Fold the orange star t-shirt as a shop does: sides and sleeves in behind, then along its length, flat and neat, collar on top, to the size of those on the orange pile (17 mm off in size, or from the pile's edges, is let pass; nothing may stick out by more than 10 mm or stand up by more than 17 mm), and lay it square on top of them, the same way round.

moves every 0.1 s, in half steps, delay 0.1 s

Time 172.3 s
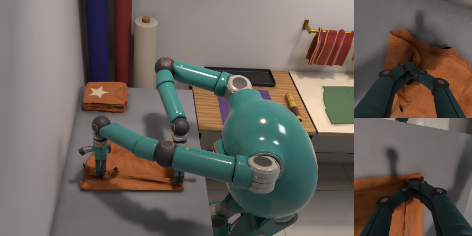C541 R530820515502593463505463407000t500495646i512500645m488503646e511744606 L449819520494599487469510594000t500505646i512496647m488497647e515754486

hold
R501498504504500499500t500530479i500481489m500478487 L499500502500502500500t500468477i500526484m500524485
R500498506510500501500t500519487i500492494m500489492 L500498506502504499500t500479486i500516490m500514491
R500498506512500502500t500494497i500513500m500510499 L500498508502504499500t500503496i500495497m500493498
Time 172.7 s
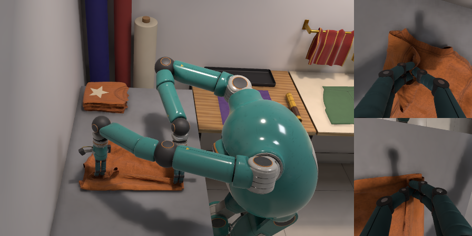C541 R530820516502594465505465406000t500495646i512500645m488503646e511743605 L449819520494599487470510595000t500505646i512496647m488497647e515754486

R501496504513500500500t500476500i500527502m500524501 L500498506502504499500t500520499i500480499m500479500
R501496504513500500500t500472501i500529503m500527502 L500498506502504499500t500524501i500477501m500476501
R498498506514500502500t500478501i500522502m500521501 L498498506502504499500t500520502i500481501m500481501
R498498506514500502500t500492500i500509500m500509500 L500498508503504497500t500508500i500492500m500492500
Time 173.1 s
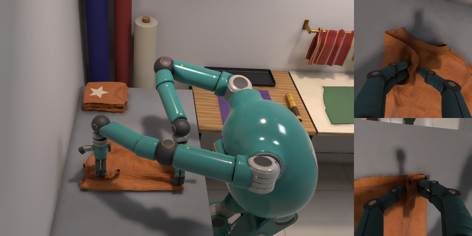C541 R530819517502597474505474404035t500473645i512525646m488525646e510740601 L449819521495599489473509596029t500524645i512477647m488477646e516754488

R498498506513500500500i500502500m500502500 L500498508503506497500t500501500i500498500m500498500
R500496506513500500500 L500498508m500501500
R500498506512500502500 L500498506500504500500i500501500
R498498506510500501500t500501500 L500498508502506501500
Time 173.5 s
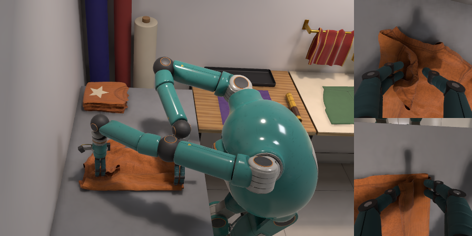C541 R530819519501599484505484401045t500468645i512530646m488530646e510738596 L449819523496600491476507597037t500528645i512473646m488473646e518755493

R498496506506500500500e502486492 L499496510502506501500
R500496508504500501500 L500496513502506501500e502498507
R501496509504500501500 L500496513501506502500e494496486
R500496506504500499500 L500498508501506502500e492496485
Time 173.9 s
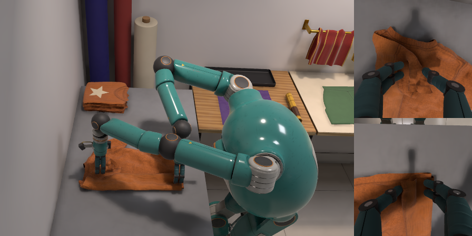C541 R530818521501599489505489401044t500469645i512530646m488530646e510735594 L449818526495600493481506598037t500527645i512473646m488474646e519755496

R498496506504500499500 L501494511501506502500e494494492
R500498508504500499500 L501496511502504501500e498498493
R500492508506500502500 L500494513502506501500e498496493
R498478512506500502500 L501482509502506501500e492486477
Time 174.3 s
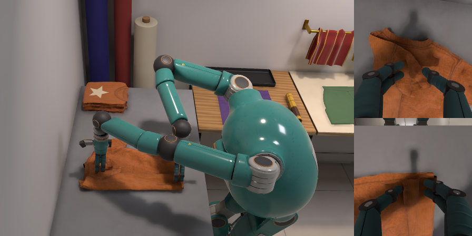C541 R530817522501600492505492400044t500469645i512530646m488530646e510734594 L449817528494600494485505599037t500527645i512473646m488474646e518754493

R497464516506500500500 L505464504503508503500e485476460
R497458518506500500500 L506456502504508501500e491472462
R495456515506500500500 L507458504504508501500e494474473
R497460518506500500500 L507464504502508501500e494480477
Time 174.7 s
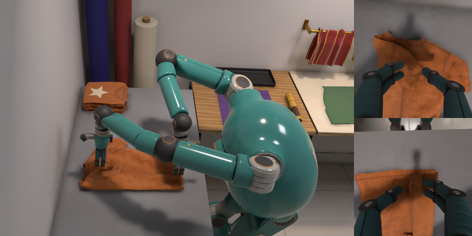C541 R529809525500600497505497400044t500469645i512530646m488530646e511728596 L450809529492600497490502600037t500527645i512473646m488474646e515749487

R492456520506500502500 L506456502504506501500
R480464538 L519464491502504499500
R464466556 L529462480501502496500
R459472567 L535466475
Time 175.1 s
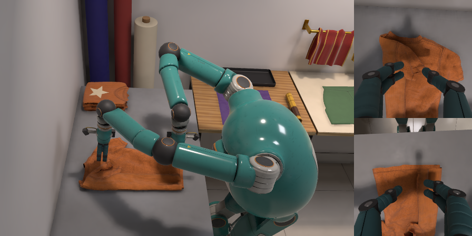C541 R526800532500600500505500400044t500469645i512530646m488530646e514723602 L453801528492600499495501600037t500527645i512473646m488474646e514744480

R457472566 L537466474501500496500
R457472564502500501500e536488566 L535466473500500494500
R457470566 L535466473
R457470566 L535466475501500496500
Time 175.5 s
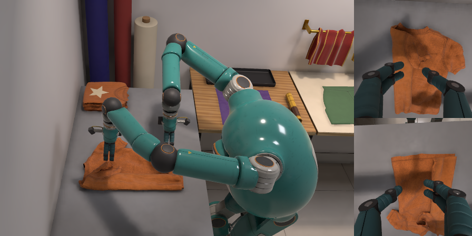C541 R517794547500600500505500400044t500469645i512530646m488530646e522722618 L461793522495600499495501600037t500527645i512473646m488474646e513739467

R457470566 L535466473501500496500
R457472566 L535466473500500494500
R457470566502500501500 L535466473
R457470566 L535466475499500496500
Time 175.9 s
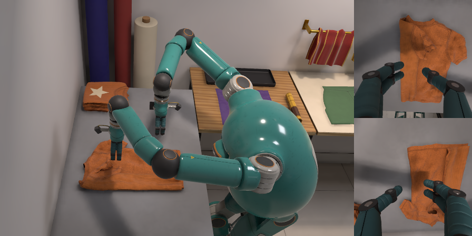C541 R508787562501600499506499400044t500469645i512530646m488530646e531721631 L469786517498600500495500600037t500527645i512473646m488474646e514735457

R460474561e531494528 L532470476499498496500
R476484537 L519482485
R492494512 L506494494501500498500
hold
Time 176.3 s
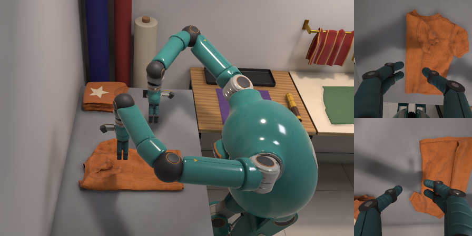C541 R501782572501600499506499400044t500469645i512530646m488530646e537721637 L475780513500600499494501600037t500527645i512473646m488474646e515731450

hold
R472510502498496499500t500502500i500498500m500498500 L527510515496500499500
R442520505494492498500t500504500i500497500m500497500 L552518528494500500500t500496499i500503499m500503499
R431526506490490497500t500502500i500498500m500498500 L561524533494500500500t500498500i500502500m500502500
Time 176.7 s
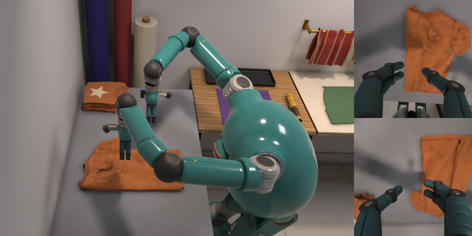C541 R497784572501600498508498400042t500470645i512529646m488529646e536722637 L479782514500600498494502600036t500527645i512474646m488474646e515732450

R431524506490488497500t500506499i500495499m500495499 L561524533494500500500t500495499i500504500m500504500
R431524506492488498500t500499500i500500501m500500501 L561522531492500498500t500500501i500500501m500500501
R432524504492490500500i500501501m500501501 L561522531492500498500
R431524506492490500500e474520477 L561522531494500500500i500499500
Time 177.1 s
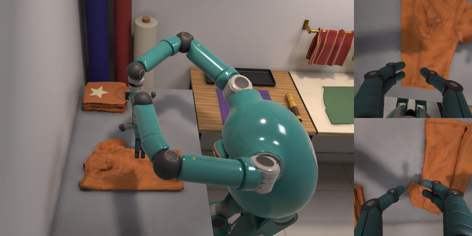C541 R481789573504600492516491402036t500473645i512526646m488527647e530727633 L492787521501600492494508600031t500524645i512476647m488476647e515732453

R433524507492490498500i500501500e475516473 L561522531494500500500t500501500
R433524507492490498500 L561522533494500498500
R434524505492490500500 L558524535492500498500
R448526501492490500500 L549528546492500498500
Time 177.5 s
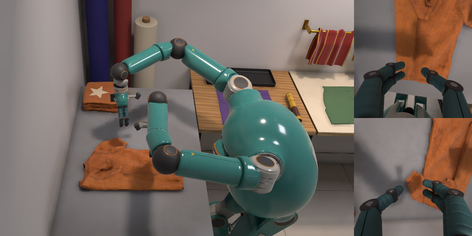C541 R466794575507599485524484404039t500471645i512528647m488528647e524732627 L506792528501599487494513599033t500526646i512476646m488476647e514733460

R464528495492492500500 L540530560492500500500
R469528491492494500500 L535532569492500500500
R469526491494494500500 L535532569492500500500
R469526491494492500500 L536532567492500500500
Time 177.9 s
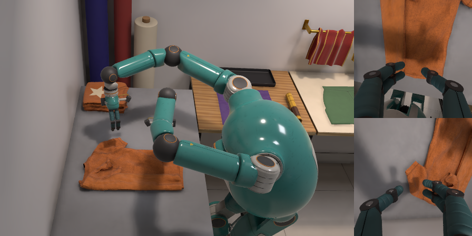C541 R458800573509597479529478407040t500471645i512528647m488528647e519738621 L515799541501598480494520598033t500526646i512475646m488476647e514736475

R469528491494492500500 L534532567492500500500
R469528491492494498500 L534532567492500500500
R469528491492494498500 L536532567492500500500
R469528491494494500500 L536532567492500500500
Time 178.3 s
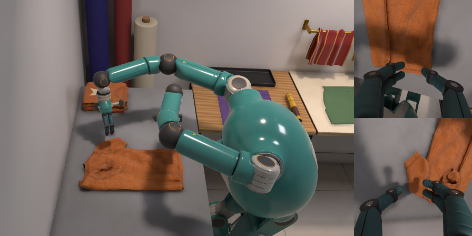C541 R451806571511596475534472410040t500471645i512528647m488528647e514744614 L523806556502596473494527596033t500526646i512475646m488476647e518740495

R500500500500500500500 L500500500500500500500
hold
hold
hold
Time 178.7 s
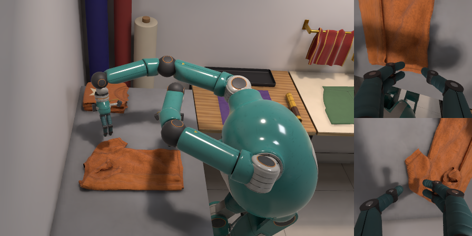C541 R450806570512596474535472411040t500471645i512528647m488528647e513746612 L524807558502596472494528596033t500526646i512475646m488476647e520741499

hold
R500502500 L500502500
R497510495499500502500 L505512504504500499500
R496520493497498503500 L509522511508500500500
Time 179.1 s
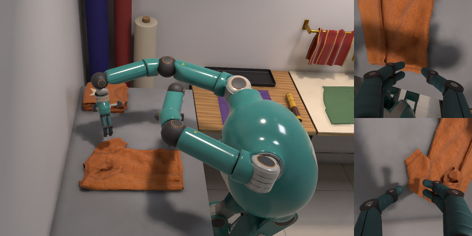C541 R450807571511596474535472411040t500471645i512528647m488528647e513746611 L524807558502596472494528596033t500526646i512475646m488476647e520741499

R495526494497498503500 L510528514510500501500
R494526494497498503500 L512528516512500502500
R494526492497498503500 L512528514512500502500
R495526490497500503500 L512528514510502501500
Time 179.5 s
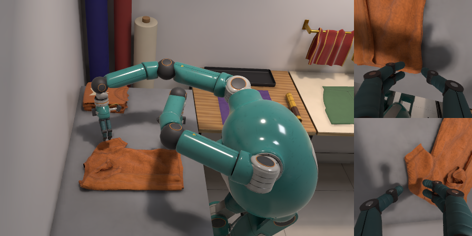C541 R449812569510596472537470412040t500471645i512528647m488528647e513749611 L527813561501598480494520598033t500526646i512475646m488476647e520744499

R494526492497500503500 L512528514511500499500
R494524492496498505500 L510528514510500501500
R497518495 L506522506
R499512496 L504514501502500501500
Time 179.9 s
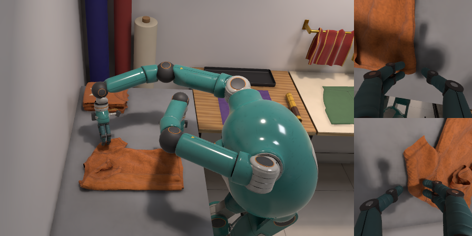C541 R447818567507595470538470413040t500471645i512528647m488528647e513753610 L529819564500599487495513599033t500526646i512475646m488476647e519748498

R501510496 L500510500
R501512496 L499512498
R501512496 L501512498
R501512496 L501510498
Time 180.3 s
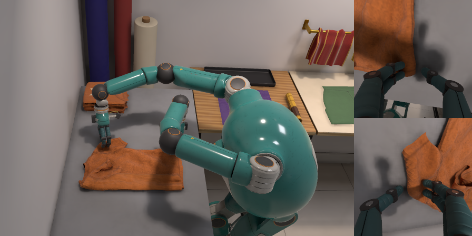C541 R447820567507595470538470413039t500472645i512528647m488528647e513754610 L529822564500599488494512599033t500526646i512475646m488476647e519750498

Rt500499501
L498502499
hold
Rt500498502
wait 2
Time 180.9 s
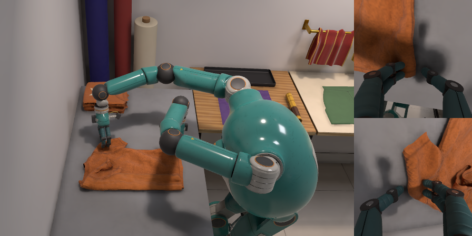C541 R447820567506595471538471412038t500472645i512528647m488528647e512754610 L529823564500599488494512599033t500526646i512475646m488476647e519751498

hold
Rt500497502 L496500499
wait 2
Rt500496501
hold
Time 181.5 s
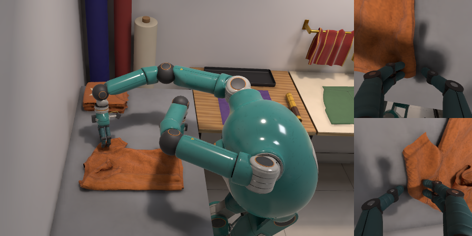C541 R447820567506595471538471412039t500472646i512528647m488528647e512754610 L529823564500599488494512599033t500526646i512475646m488476647e519751498

Rt500506500i500495500m500494500 Lt500495500i500505500m500506500
R501514496t500506500
Ri500495500m500494500 Lt500495500i500505500m500506500
R504514495t500505500i500495500m500494500 Lt500495500i500505500m500506500
Rt500504500i500495500m500494500 L500502500t500495500i500505500m500506500
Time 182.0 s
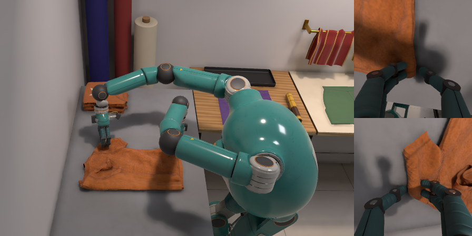C541 R447820567506595471538471412027t500478645i512523647m488522647e512754610 L529823564500599488494512599022t500520646i512480646m488482647e519751498

Rt500504501i500495500m500494500 Lt500495500i500505500m500506500
R503512497t500503501i500495500m500494500 Lt500495500i500505500m500506500
R503512497t500503501i500495500m500494500 Lt500495500i500505500m500506500
R503512497t500503501i500495500m500494500 Lt500495500i500505500m500506500
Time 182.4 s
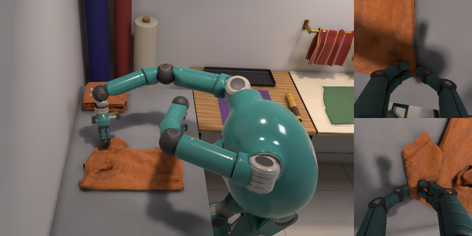C541 R447821567506595470538470413013t500486645i512517647m488515647e512755610 L529823564500599488494512599009t500514646i512486647m488489647e519751498

R503512497t500503501i500494500m500494499 L500502500t500495500i500505500m500506500
R503512497t500502501i500494500m500493499 Lt500495500i500505500m500506499
Rt500502501i500494499m500494499 Lt500495500i500505500m500506499
Rt500502502i500494500m500495500 Lt500495500i500505500m500505500
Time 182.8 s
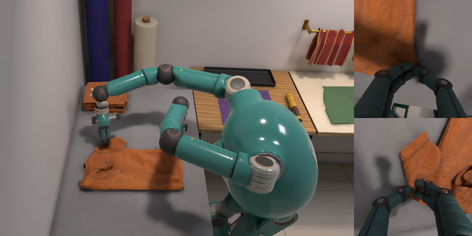C541 R447822567506595470538470413001t500492644i512511647m488508647e513755610 L529823564500599488494512599000t500508646i512492647m488495647e519751498

R503510497i500494500m500495500 Lt500495500i500505500m500504500
Rt500503501i500494499m500494499 Lt500495500i500505500
Rt500499501i500492499m500493499 Lt500493497i500505498m500507497
Rt500499500i500492499m500496499 Lt500481489i500515493m500516492
Rt500507497i500492496m500492496 Lt500471480i500523486m500524485
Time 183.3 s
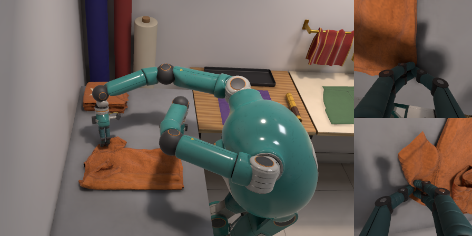C541 R447821566506595470538470413000t500493646i512508648m488507648e513755610 L529823564500599488494512599000t500505647i512496647m488497648e519751498

Rt500519490i500483491m500483491 Lt500469478i500525485m500526484
Rt500529482i500475485m500475485 Li500523486
Rt500531480i500473484m500473484 Lt500476482m500521487
Lt500481485i500516490m500516490
